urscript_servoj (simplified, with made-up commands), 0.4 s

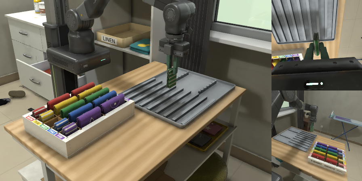R joints 1 58 44 0 77 88, 743 -76 206, 1 0 -100, 100 3 1, 17. Torso joints 471. Base. Camera 1324 -944 638, -59 66 -45, 74 67 1
servoj([0.0166, 1.0207, 0.7700, 0.0021, 1.3438, 1.5284])
rq_move(215)
set_torso([0.471])
set_base([0.000, 0.000, 0.0000])

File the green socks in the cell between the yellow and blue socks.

servoj([0.1559, 0.9544, 0.9022, -0.0053, 1.2817, 1.3820])
rq_move(220)
set_base([0.000, 0.000, -0.0001])
